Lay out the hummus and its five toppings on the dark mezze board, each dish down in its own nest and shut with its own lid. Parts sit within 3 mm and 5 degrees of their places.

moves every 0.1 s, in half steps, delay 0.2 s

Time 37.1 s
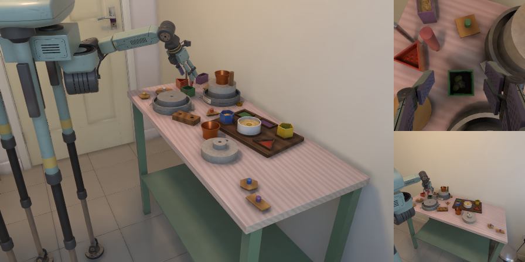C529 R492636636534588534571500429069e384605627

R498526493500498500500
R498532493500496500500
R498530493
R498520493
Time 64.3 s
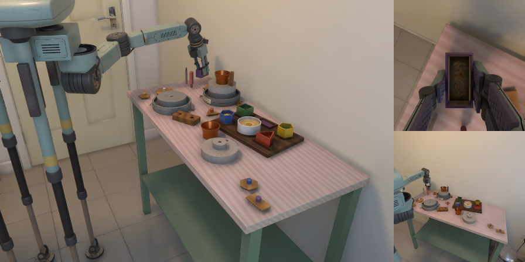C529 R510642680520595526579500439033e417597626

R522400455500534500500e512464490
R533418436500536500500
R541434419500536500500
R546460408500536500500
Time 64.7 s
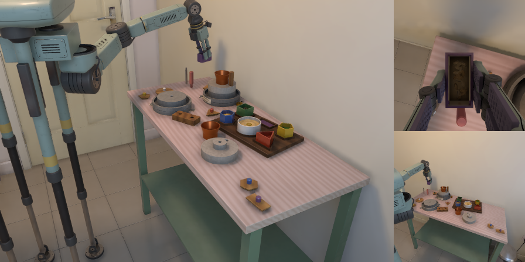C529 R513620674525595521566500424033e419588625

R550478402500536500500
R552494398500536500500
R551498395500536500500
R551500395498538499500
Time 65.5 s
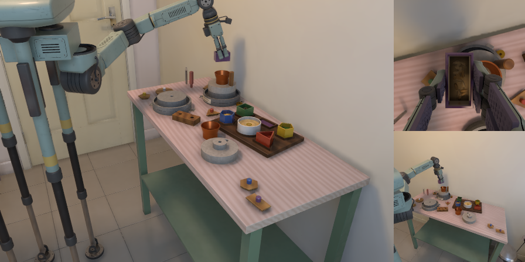C529 R533610634532595506519500402033e429585621

R550500397498536499500
R549500399500536500500
R550500397500536500500
R551498395500536500500
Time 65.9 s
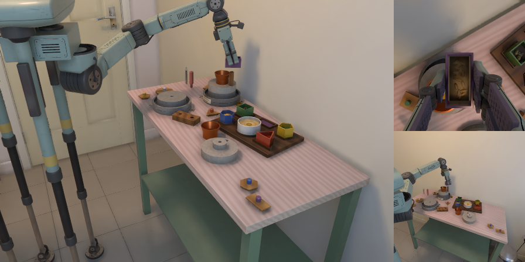C529 R543610612532595498492500400033e439585617

R550498397498536499500
R550500397498536499500
R549502399501536498500
R549508399501536498500
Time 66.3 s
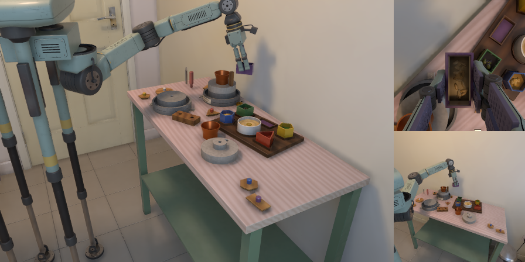C529 R554610591530595489466500406033e452584609

R549516399500536500500
R544538408500536500500
R540558419501534498500
R531582437499532497500
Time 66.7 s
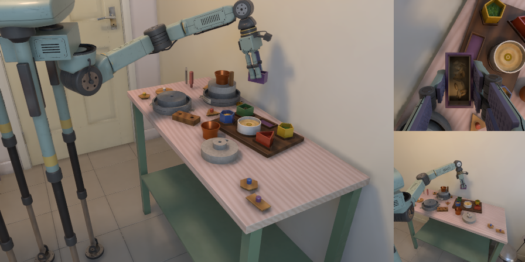C529 R564612569526595482443500418033e465585598

R523596451498530499500
R514600469498524499500
R509594482500516500500
R503570493
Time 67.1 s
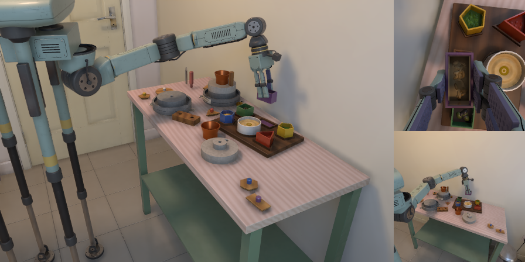C529 R571628555521595476425500434033e473593590

R501546498
R499520502
hold
hold
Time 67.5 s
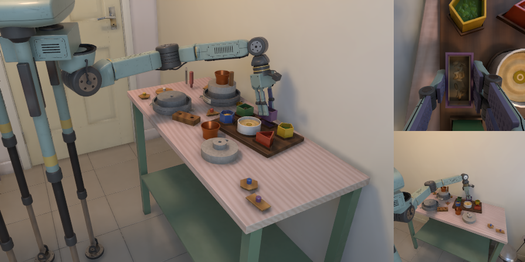C529 R573643553519595474421500439033e474601590

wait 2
R500506500500502500500e501514498
R500516500e500516500
R500520500
R500514500
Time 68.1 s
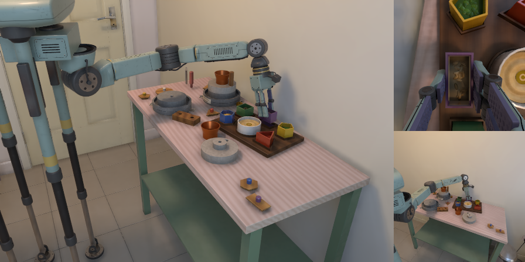C529 R572645553520595474420500440033e474603590

R498516499
R500514500
R500508500
hold
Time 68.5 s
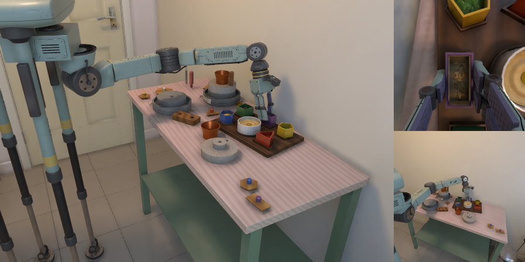C529 R572648553519595474420500440033e474605591

hold
R500500500500500500515
hold
hold
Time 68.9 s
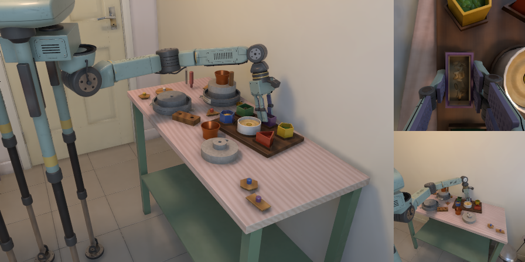C529 R572649553519595474420500440033e474606591

hold
hold
hold
R500494500
R500480500
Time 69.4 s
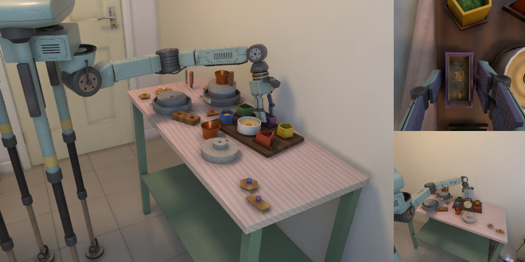C529 R572649553519595474420500440048e474606591

R501458498
R500432496
R491430473500498500488
R479448436498496499500
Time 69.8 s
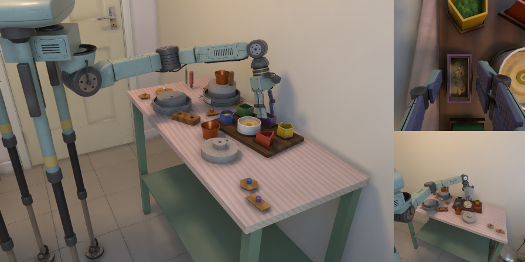C529 R572644553519595474420500440048e474603590

R470476405498494499500
R469490396497492497500
R467496395497490497500
R465498395494488498500
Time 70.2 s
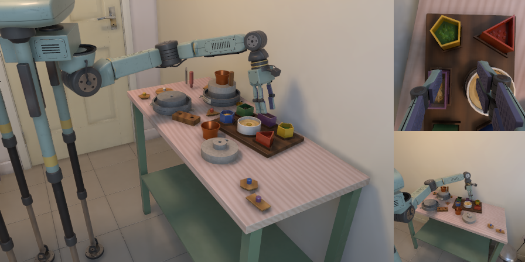C529 R568634538521594474422500437048e474598590

R467498395496490499500
R468500394496490499500
R466500393497490497500
R468500398497490497500e518500469
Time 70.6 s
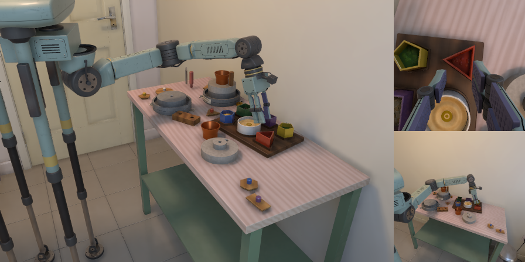C529 R561634516525593474428500431036e476597588

R467500395494490498500
R468500394494488498500
R468502398497488497500
R467502395497490497500
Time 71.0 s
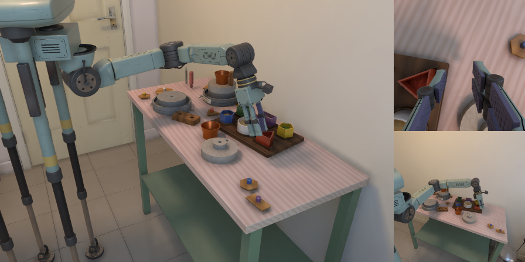C529 R554634494529592474433500425036e480596580

R467506395497490497500
R467514395497490497500
R472528406499490497500
R476544422499492497500
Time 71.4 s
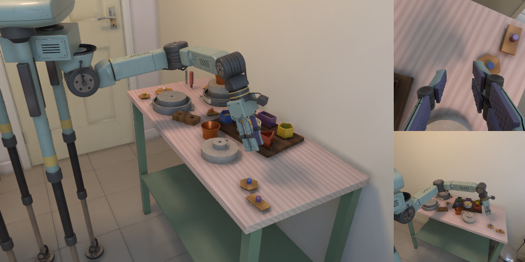C529 R548634475533591474439500421036e485594569

R481550443
R490544470498498499500
R497528490
hold
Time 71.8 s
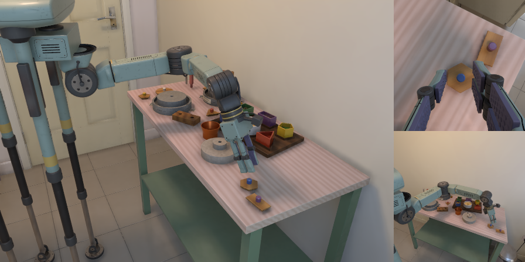C529 R543643458536590476443501418036e488595557

hold
hold
R500508500
R502516501
R504526501
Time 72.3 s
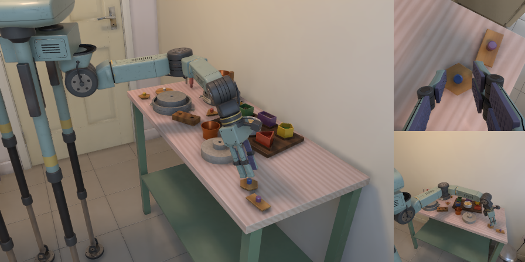C529 R543646457536590475444500417036e489597557

R504530501500500500492
R502528501
R503520499
R500510500
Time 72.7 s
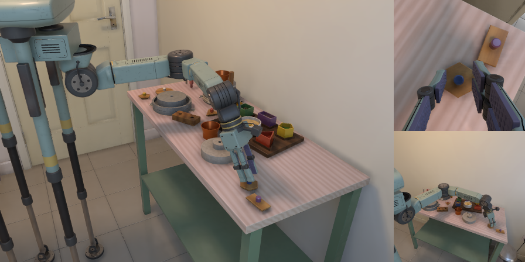C529 R543651458536590476444500417034e489599557

hold
hold
R500500500500500500481
hold
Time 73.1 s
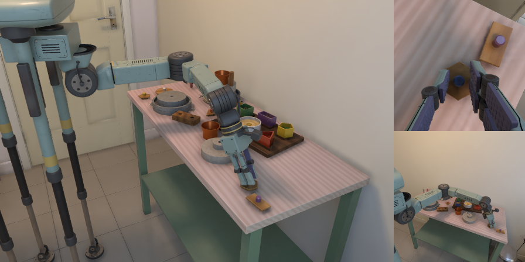C529 R544653458536590475444500417028e489601557

hold
hold
hold
hold
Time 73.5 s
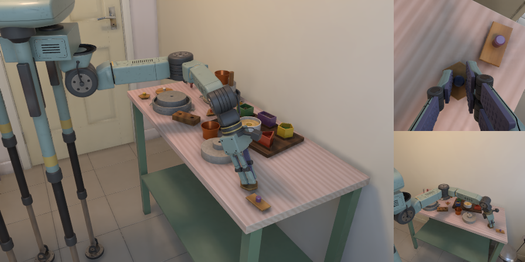C529 R544653458536590475444500417016e489601557

hold
hold
hold
hold
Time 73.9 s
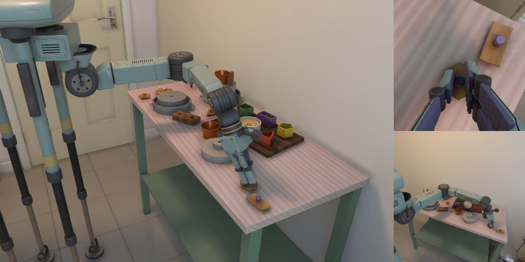C529 R544653458536590475444500417014e489601557

R500484500
R501466503
R499438513500496500500
R498418527500490500500
R496416556500482500500
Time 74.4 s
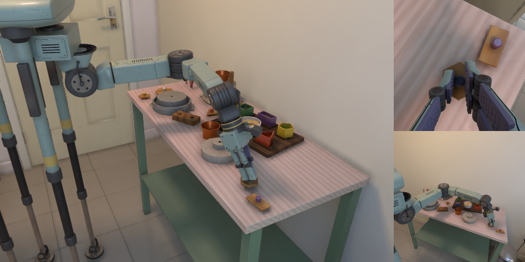C529 R544649458536590475444500417014e489599557

R494430583500478500500e478466558
R490456603500474500500e471478575
R489476612500474500500e467488580
R489490618502472501500
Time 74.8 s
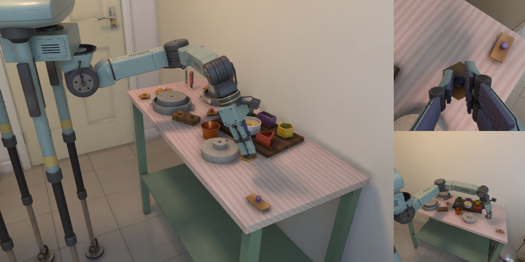C529 R543634468539590479453500412014e486591565

R490496616501474503500
R491500619501472503500
R490502616500474500500
R488502620500472500500
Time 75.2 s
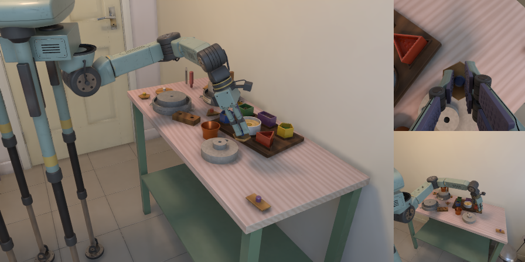C529 R540631495542590488473500404014e478589582

R488500620500474500500
R489500618502474501500
R489500618502472501500
R489502618501472503500
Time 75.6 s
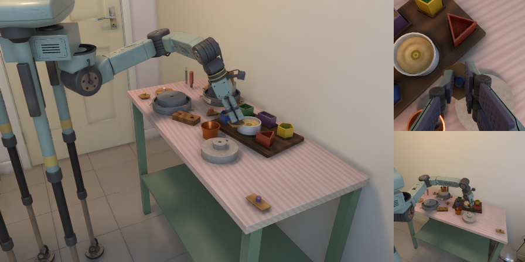C529 R538631519544589496492500400014e467589597

R489504618499474502500
R489510612500478500500e442518546
R491514597502482501500e449518538
R493520568502490501500
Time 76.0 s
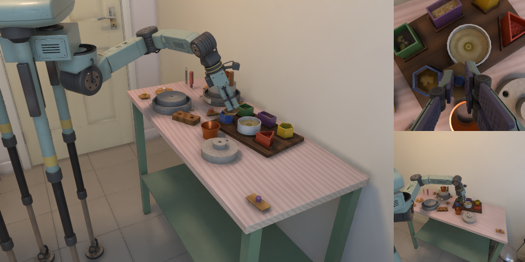C529 R535631544544590504511499401014e453589609

R496520537
R498514516
hold
R500500500
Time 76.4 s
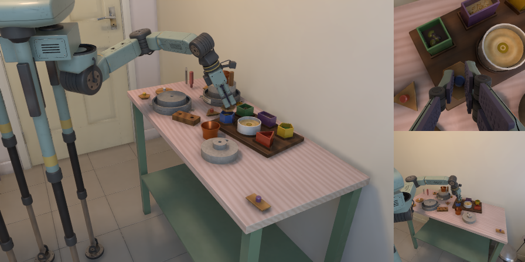C529 R534635557543590507517500401014e445593616

hold
R500502500
R499508497
R499516497
R498518499
R500518500
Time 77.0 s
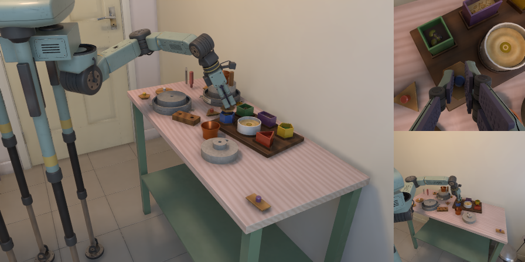C529 R534636557543590508517500401014e444593616

R500516500
R500512500
hold
R500500500
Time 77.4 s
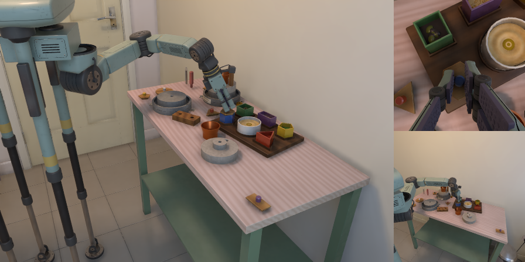C529 R534640557543590507517500401014e444595616

hold
hold
R500500500500498500513
hold
hold
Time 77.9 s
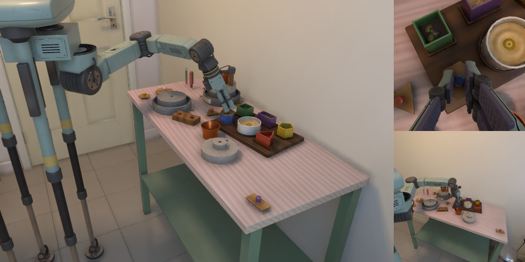C529 R534640557543590508517500401015e444595616

hold
hold
hold
R500492500
